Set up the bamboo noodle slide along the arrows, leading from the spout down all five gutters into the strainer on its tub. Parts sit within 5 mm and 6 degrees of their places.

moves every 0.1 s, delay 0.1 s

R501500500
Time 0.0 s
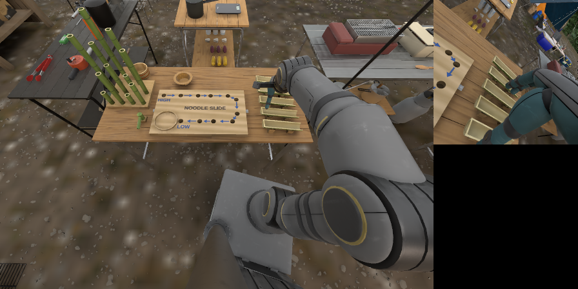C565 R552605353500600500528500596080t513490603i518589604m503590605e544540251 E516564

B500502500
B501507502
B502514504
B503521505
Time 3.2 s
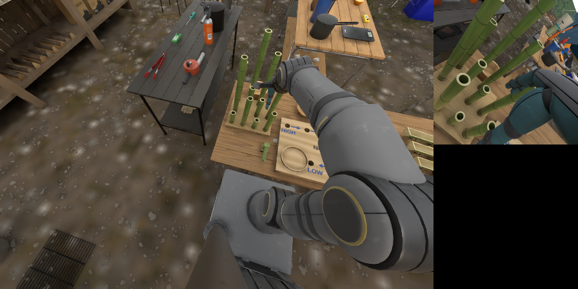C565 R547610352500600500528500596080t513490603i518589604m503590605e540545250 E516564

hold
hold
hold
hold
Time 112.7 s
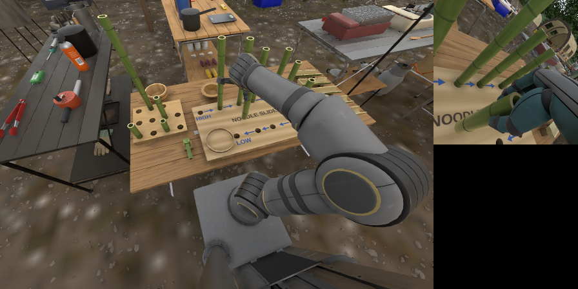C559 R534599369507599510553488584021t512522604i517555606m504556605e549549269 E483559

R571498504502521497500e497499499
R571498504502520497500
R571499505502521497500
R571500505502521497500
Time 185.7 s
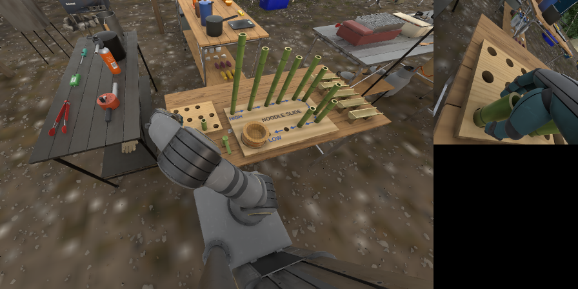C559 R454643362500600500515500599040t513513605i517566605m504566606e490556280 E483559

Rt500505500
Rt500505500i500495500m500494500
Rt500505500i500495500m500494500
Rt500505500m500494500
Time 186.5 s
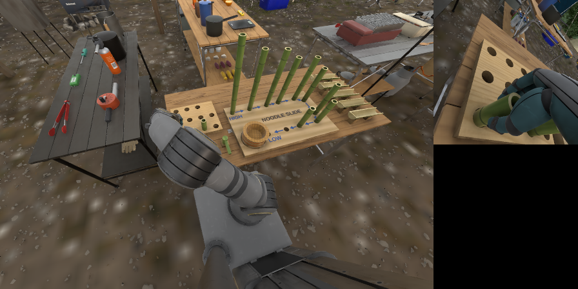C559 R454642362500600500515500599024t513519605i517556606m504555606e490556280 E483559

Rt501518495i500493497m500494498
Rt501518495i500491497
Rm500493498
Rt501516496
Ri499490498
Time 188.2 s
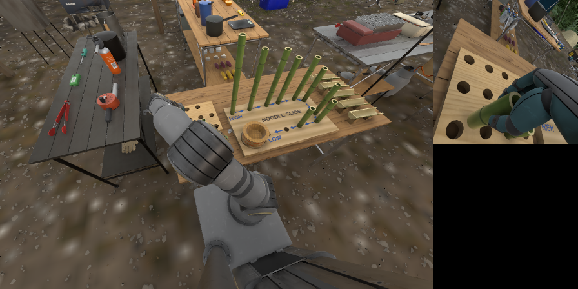C559 R458629366500600501524498597021t513522604i517556605m503555606e495552280 E483559

R557495540503518500500
R561497532503518500500
R564499523503517499500
R567500511503517499500e503499502
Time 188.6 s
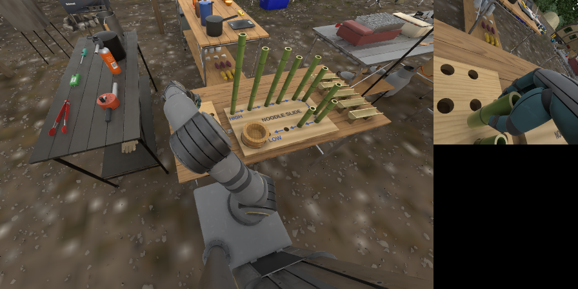C559 R477627381501600505545495589021t513522604i517556605m503555606e495553286 E483559

R569499503503517498500e505496497
R570499497503517498500
R571498494503517498500
R572498493503517498500
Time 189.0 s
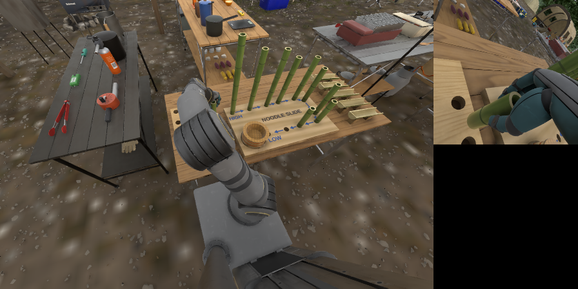C559 R500627383504600508562491578021t513522604i517556605m503555606e497552286 E483559

R572498494503517498500
R572498496502517498500
R571497497502517498500
R572497497502517498500
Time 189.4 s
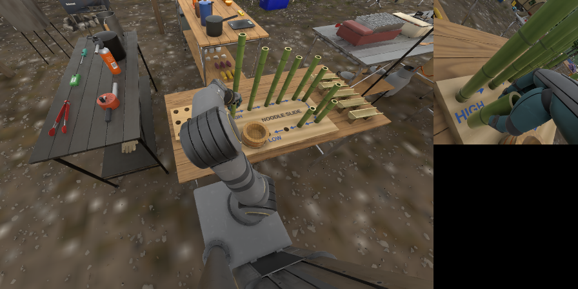C559 R525626382507599510576488564021t513522604i517556605m503554606e500551286 E483559

R572497496502517497500
R571498493502517497500t500516495
R570498490502517497500
R570499487502517497500
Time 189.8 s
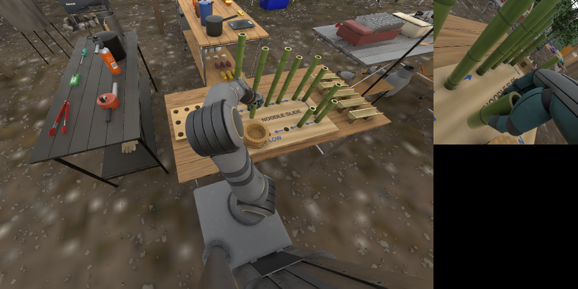C559 R549625380512599511587484547021t513522604i517556605m503555606e501551292 E483559

R569500485502517497500
R568502483502517497500
R565504482502518497500
R558509483501517497500
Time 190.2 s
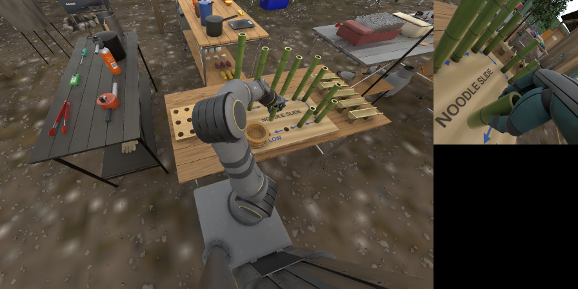C559 R573625375517598510594481529021t513522604i517556605m503555606e504553299 E483559

R547513486501515497500
R532518491501512497500
R519519495501509498500
R509515498
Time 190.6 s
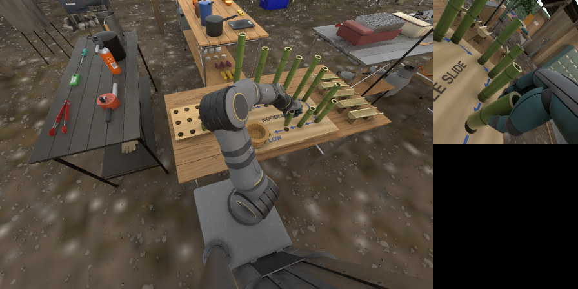C559 R590629370522597508597477511021t513522604i517556605m503555606e506557309 E483559

hold
hold
hold
hold
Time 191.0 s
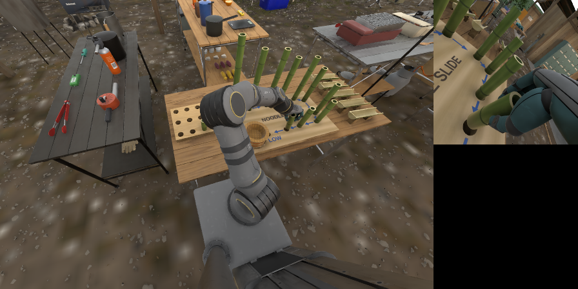C559 R592633370523597507597477506021t513522604i517556605m503555606e505560312 E483559

hold
hold
R499499500
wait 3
R500504500500501498500
R499508499500501497500
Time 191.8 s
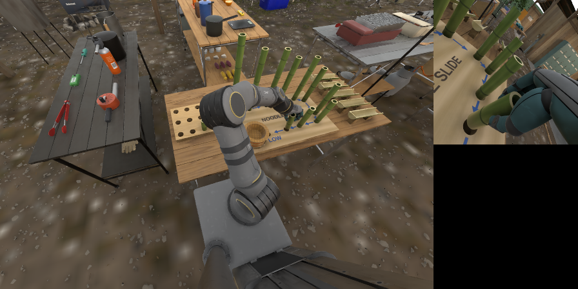C559 R592633370523597507597477506021t513522604i517556605m503555606e505560312 E483559

R499509499499500497500
R500508499499500499500
R502505500498500505500
R502502501497500511500
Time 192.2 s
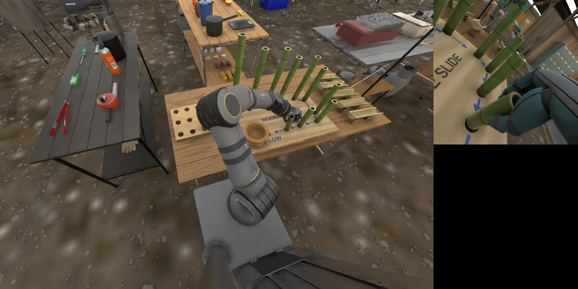C559 R592635369526596507596474506021t513522604i517556605m503555606e503563314 E483559

R502501501497500511500
R502501501498500507500
R504502501498500506500
R507502503498500507500
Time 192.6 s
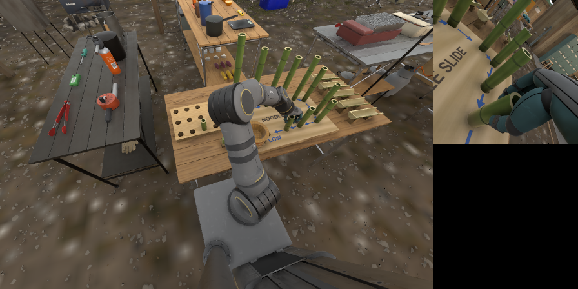C559 R592636369516599504599484506021t513522604i517556605m503555606e510559313 E483559

R509503503497500509500
R509504503497500510500
R507508502t500515496i500490496m501493497
R504511501499500504500
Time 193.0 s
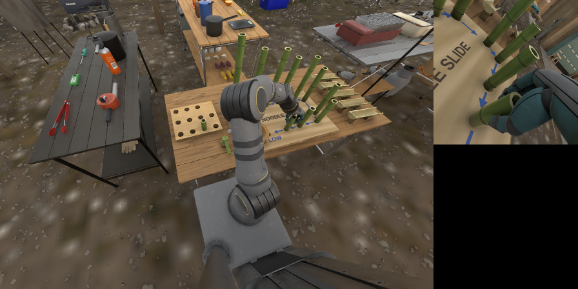C559 R594638370507600500600493507021t513522604i517556605m503555606e517557315 E483559

R501511500
R500508500
R500505500
hold
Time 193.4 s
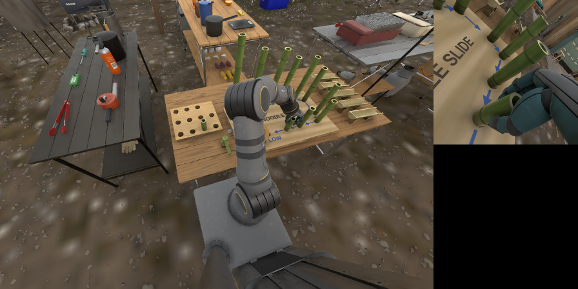C559 R595641370503600500600497507021t512521604i518555604m504554606e519558316 E483559

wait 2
Rt500508498i500495499m500497499
Rt500499500i500500501m500499500
Ri500501500m500501500
Rt500499500i500502500m500502500
Rt500499500m500503500
Rt500498500i500503500m500503500
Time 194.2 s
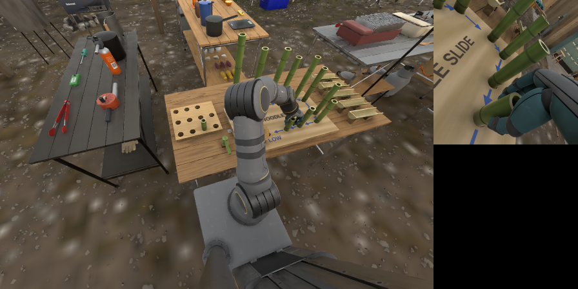C559 R595642370503600500600497507024t512519605i518557605m504555606e519558317 E483559

Rt500493500i500508500m500509500
Ri500509501
Ri500506501
Rt501498500i500501500
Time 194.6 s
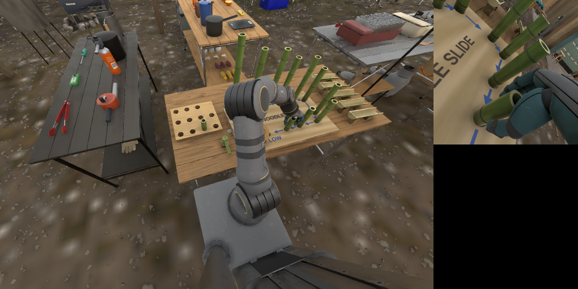C559 R595642370503600500600497507034t512516605i518562605m504562606e519558317 E483559

hold
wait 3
R500490501
R500480501
R499469501500498500500
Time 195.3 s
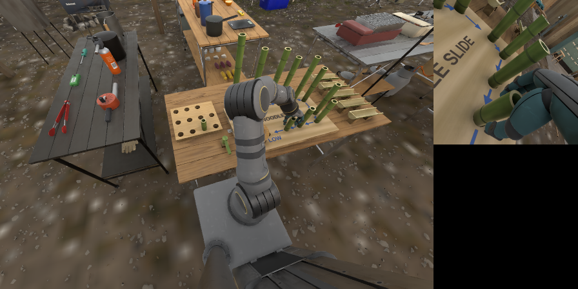C559 R595642370503600500600497507040t513513605i518565605m504566606e519558316 E483559

R497464500500496500500
R489466500500491500500
R481471500500487500500
R467479501500483501500e503479462
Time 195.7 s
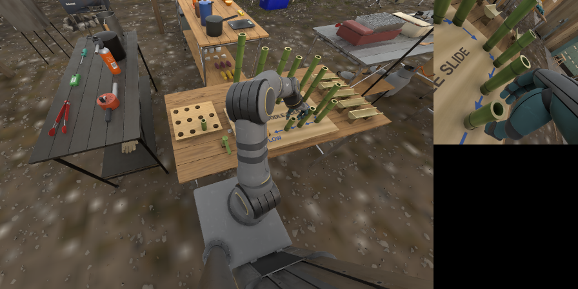C559 R594630370503600500599497511040t513513605i518565605m504566606e520553310 E483559

R455485501500480501500
R445490501500478501500
R438494501500477501500
R434497501499476501500
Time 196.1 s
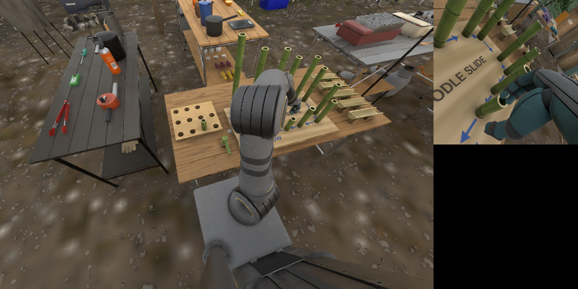C559 R580624371503600501595497533040t513513605i518565605m504566606e521546296 E483559

R432499501499476501500
R432500501499476501500
R432500502499477501500
R432499502500477500500
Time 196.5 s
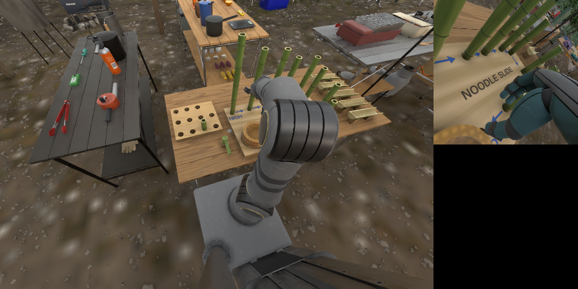C559 R558623371502600501582498557040t513513605i518565605m504566606e532542283 E483559

R431499502500477500500
R431500501500477501500
R432500501499477501500
R432500501499477501500
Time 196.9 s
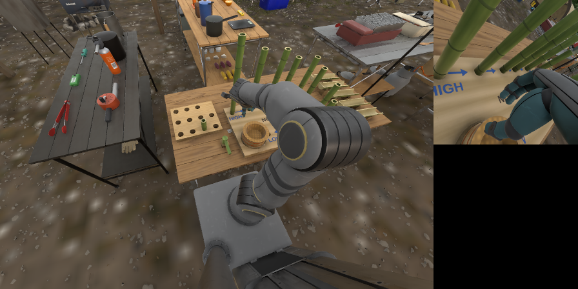C559 R537623371502600501566498575040t513513605i518565605m504566606e538543281 E483559

R432499501499476501500
R432500501500476501500
R433501501500476501500
R436504501499477501500
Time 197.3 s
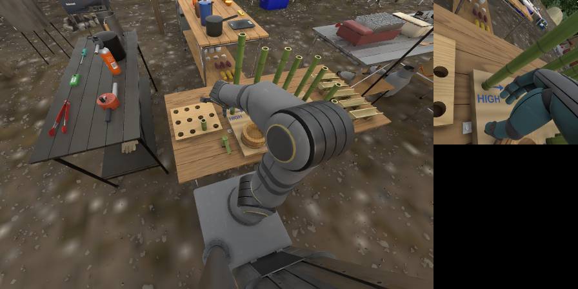C559 R511623371501600501540499592040t513513605i518565605m504566606e532542282 E483559

R441507502499477501500
R451512502500479500500
R463516501500481501500
R477518501500486501500
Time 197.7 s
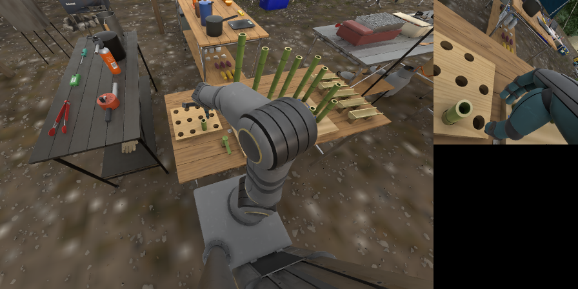C559 R491625372501600500514500599040t513513605i518565605m504566606e521543283 E483559

R488517501500491501500e482504502
R495512501500495500500
hold
hold
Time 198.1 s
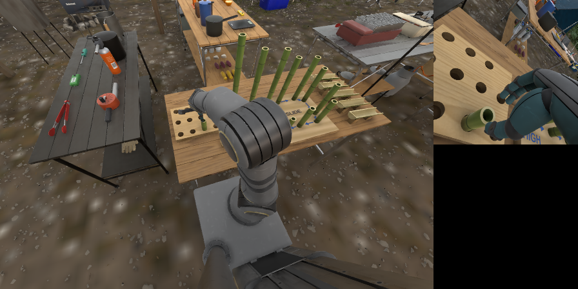C559 R484631372500600500501500600040t513513605i518565605m504566606e515544284 E483559

hold
hold
R501510500
R502521500
R502532500
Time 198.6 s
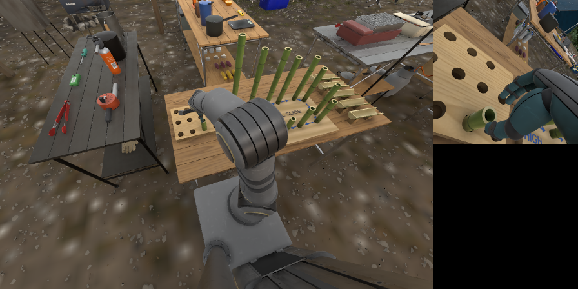C559 R484631372500600500500500600040t513513605i518565605m504566606e514545284 E483559

R501536500
R501532500
R501524500
R501514500
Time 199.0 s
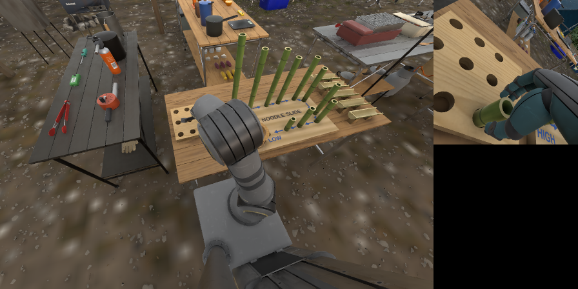C559 R484643371500600500500500600040t513513605i518565605m504566606e506548287 E483559

hold
hold
Rt500504500i500497500m500496500
Rt500506500i500495500m500494500
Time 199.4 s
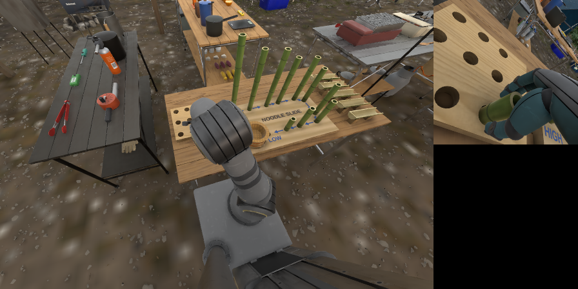C559 R485647371500600500500500600040t513513605i518565605m504566606e504549288 E483559

hold
Rt500505500i500495500m500494500
Rt500505500i500495500m500494500
Ri500495500m500494500
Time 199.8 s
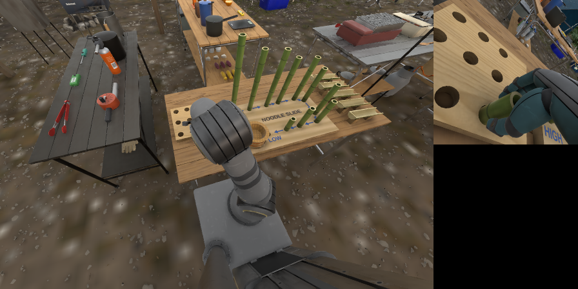C559 R485647371500600500500500600030t513518605i518561605m504560606e504549288 E483559

Rt500505500i500495500m500494499
Rt500503499i500499500m500498499
Rt500510498i500496499m500497499
Rt501516496i499492498m500496498
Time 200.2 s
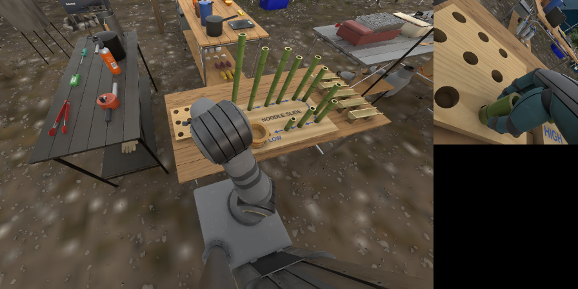C559 R485647371500600500500500600023t513520605i518556606m504555606e504549288 E483559

Rt501517495i499490497m500494498
Rt501517495i499489497m500492497
hold
Rt501514496i500490497m500493497
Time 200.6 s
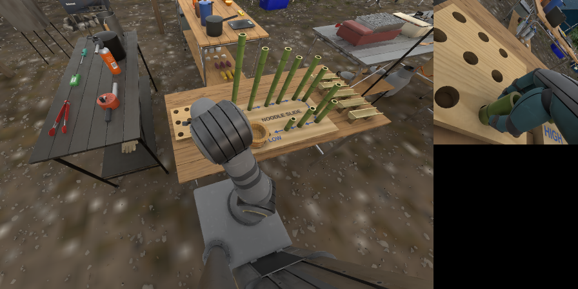C559 R485647371500600500500500600020t513522604i517556605m503555606e504549288 E483559

Rt500511497i500492498m500494498
hold
Rt500512497
R500495501
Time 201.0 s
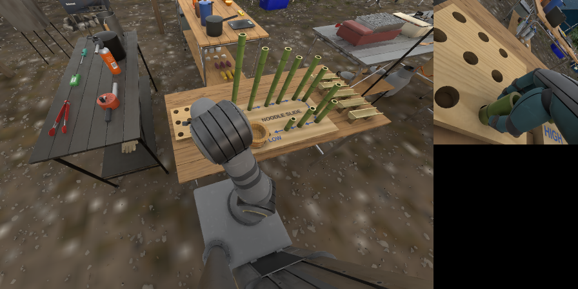C559 R485647371500600500500500600021t513522604i518556605m503554606e504549288 E483559

R500486501
R500476500
R499469499
R494465494501499501500
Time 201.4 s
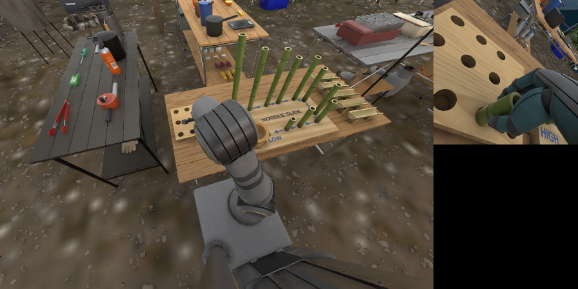C559 R485643371500600500500500600021t513522605i518556605m503554606e506548286 E483559

R486462486503498501500
R477462476504498501500
R468464467504498501500t500513497i499492498
R462466462505497501500t500515496i499491497m501494498
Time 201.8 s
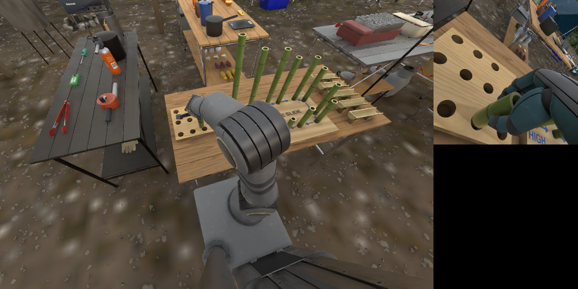C559 R480631367499600503498497600021t513522605i518556605m503554606e516544281 E483559

R458467459505497501500t501517495i499490497
R458469459506497501500i500489497m501493498
R461472461505498501500
R467478467504498501500
